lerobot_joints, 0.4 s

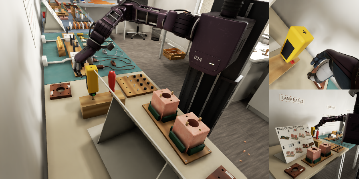R joints 108 78 -116 111 62 -54 51, 493 -350 155, 0 0 -100, 99 -14 0, 22, tips 13 22 104, 20 57 106, 5 57 105, -9 34 56, -18 33 50. Torso joints 631. Base. Camera 799 207 519, -62 -53 -57, -70 71 10
{"j1.pos": 108.2, "j2.pos": 78.1, "j3.pos": -116.5, "j4.pos": 110.8, "j5.pos": 61.8, "j6.pos": -54.0, "j7.pos": 51.4, "grip.pos": 28, "thumb_x.pos": 12.8, "thumb_y.pos": 22.1, "thumb_z.pos": 104.2, "index_x.pos": 19.6, "index_y.pos": 56.9, "index_z.pos": 105.6, "middle_x.pos": 5.4, "middle_y.pos": 56.9, "middle_z.pos": 105.0, "ring_x.pos": -8.5, "ring_y.pos": 33.8, "ring_z.pos": 55.7, "little_x.pos": -18.3, "little_y.pos": 32.8, "little_z.pos": 50.3, "t1.pos": 631.0, "forward.pos": 0.0, "left.pos": 0.0, "turn_left.pos": 0.0}

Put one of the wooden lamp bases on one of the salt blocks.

{"j1.pos": 108.3, "j2.pos": 78.6, "j3.pos": -116.4, "j4.pos": 111.4, "j5.pos": 61.6, "j6.pos": -54.2, "j7.pos": 51.5, "grip.pos": 28, "thumb_x.pos": 12.8, "thumb_y.pos": 22.5, "thumb_z.pos": 105.0, "index_x.pos": 20.1, "index_y.pos": 57.2, "index_z.pos": 105.6, "middle_x.pos": 5.2, "middle_y.pos": 56.8, "middle_z.pos": 105.5, "ring_x.pos": -8.5, "ring_y.pos": 33.8, "ring_z.pos": 55.8, "little_x.pos": -18.2, "little_y.pos": 33.0, "little_z.pos": 49.8, "t1.pos": 631.0, "forward.pos": 32.3, "left.pos": 0.1, "turn_left.pos": 0.0}
